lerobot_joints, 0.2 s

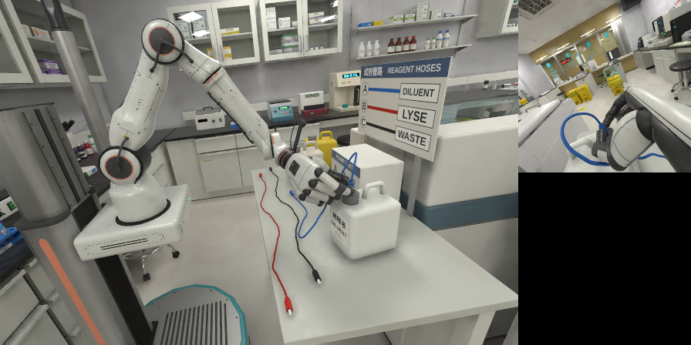R joints 0 27 120 98 -71 52, 676 -222 190, 80 -37 -48, -37 -92 10, 1, tips 30 49 155, 26 79 156, 9 64 89, -14 61 80, -31 59 73. Torso joints 519. Base. Camera 370 -725 495, 11 92 -38, 98 -17 -11
{"j1.pos": 0.3, "j2.pos": 26.6, "j3.pos": 120.3, "j4.pos": 97.9, "j5.pos": -70.7, "j6.pos": 52.3, "grip.pos": 0, "thumb_x.pos": 30.0, "thumb_y.pos": 49.5, "thumb_z.pos": 155.0, "index_x.pos": 26.1, "index_y.pos": 79.0, "index_z.pos": 155.8, "middle_x.pos": 9.1, "middle_y.pos": 63.8, "middle_z.pos": 89.3, "ring_x.pos": -14.2, "ring_y.pos": 60.8, "ring_z.pos": 80.0, "little_x.pos": -31.3, "little_y.pos": 59.5, "little_z.pos": 72.8, "t1.pos": 519.2, "forward.pos": 0.0, "left.pos": 0.0, "turn_left.pos": 0.0}

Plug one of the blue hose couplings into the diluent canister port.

{"j1.pos": 0.3, "j2.pos": 26.6, "j3.pos": 120.3, "j4.pos": 98.0, "j5.pos": -70.7, "j6.pos": 52.1, "grip.pos": 0, "thumb_x.pos": 27.9, "thumb_y.pos": 71.0, "thumb_z.pos": 143.8, "index_x.pos": 30.0, "index_y.pos": 61.8, "index_z.pos": 145.9, "middle_x.pos": 9.1, "middle_y.pos": 63.9, "middle_z.pos": 90.0, "ring_x.pos": -14.5, "ring_y.pos": 61.1, "ring_z.pos": 79.8, "little_x.pos": -30.6, "little_y.pos": 59.2, "little_z.pos": 72.9, "t1.pos": 519.2, "forward.pos": 0.1, "left.pos": -0.1, "turn_left.pos": 0.0}
